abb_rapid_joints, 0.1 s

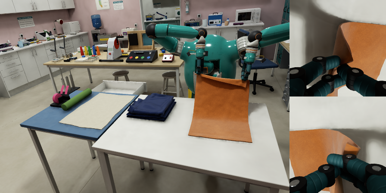R joints 136 52 -80 127 -72 83 105, 341 -29 1059, 23 0 -97, -97 1 -23, 0, tips 0 0 143, 12 -5 141, -12 9 146. L joints 151 102 -114 144 -75 70 73, 346 231 1030, 24 -14 -96, 97 12 23, 0, tips 0 8 144, 12 -4 146, -12 8 142. Torso joints 436. Base. Camera 1569 128 1476, -83 -37 -41, -36 93 -10
T_ROB_R: MoveAbsJ [136.1,51.8,-79.9,127.2,-72.4,82.6,104.6], vmax, fine, tool0;
T_ROB_R: g_MoveTo 0.0;
T_ROB_R: Set_thumb [0.0,0.2,142.6];
T_ROB_R: Set_index [11.5,-5.4,141.1];
T_ROB_R: Set_middle [-11.5,9.1,145.7];
T_ROB_L: MoveAbsJ [151.5,101.5,-113.9,143.7,-75.2,70.3,73.4], vmax, fine, tool0;
T_ROB_L: g_MoveTo 0.0;
T_ROB_L: Set_thumb [0.0,7.6,143.7];
T_ROB_L: Set_index [11.5,-4.3,145.9];
T_ROB_L: Set_middle [-11.5,7.6,141.9];
Set_torso [436.2];
Set_base [0.0,0.0,0.0];

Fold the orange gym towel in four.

T_ROB_R: MoveAbsJ [135.8,51.9,-80.1,126.7,-72.6,82.6,103.9], vmax, fine, tool0;
T_ROB_R: Set_thumb [0.0,25.5,123.6];
T_ROB_R: Set_index [11.5,-17.6,133.1];
T_ROB_R: Set_middle [-11.5,-15.8,133.0];
T_ROB_L: MoveAbsJ [151.2,101.1,-114.1,143.1,-75.2,70.0,73.1], vmax, fine, tool0;
T_ROB_L: Set_thumb [0.0,-21.6,123.6];
T_ROB_L: Set_index [11.5,20.5,131.3];
T_ROB_L: Set_middle [-11.5,21.8,131.8];
Set_base [4.0,0.0,0.0];
